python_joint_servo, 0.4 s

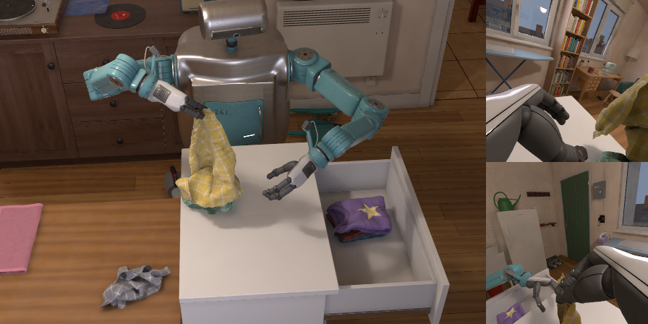R joints 126 34 -74 63 130 -71 26, 559 -92 575, -28 70 -66, 88 46 11, 0, tips 13 42 126, 21 49 125, 4 52 126. L joints 88 41 -61 84 106 -49 40, 615 84 354, -20 -83 -52, -97 23 0, 50, tips 15 -15 124, 15 -82 126, 3 -79 126. Torso joints 241. Base. Camera 1986 -29 1600, -76 2 -65, 5 100 -2
right.servo_j([2.191, 0.592, -1.296, 1.094, 2.269, -1.246, 0.461])
right.gripper.move(0.000)
right.move_thumb(0.013, 0.042, 0.126)
right.move_index(0.021, 0.049, 0.125)
right.move_middle(0.004, 0.052, 0.126)
left.servo_j([1.537, 0.713, -1.068, 1.459, 1.855, -0.863, 0.698])
left.gripper.move(0.050)
left.move_thumb(0.015, -0.015, 0.124)
left.move_index(0.015, -0.082, 0.126)
left.move_middle(0.003, -0.079, 0.126)
torso.move(0.241)
base.move(0.000, 0.000, 0.000)

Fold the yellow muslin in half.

right.move_thumb(0.016, 0.053, 0.123)
right.move_index(0.020, 0.043, 0.123)
right.move_middle(0.004, 0.049, 0.124)
left.servo_j([1.563, 0.779, -1.205, 1.728, 1.409, -0.651, 1.297])
left.gripper.move(0.051)
left.move_thumb(0.015, -0.014, 0.124)
left.move_index(0.014, -0.082, 0.126)
left.move_middle(0.005, -0.079, 0.126)
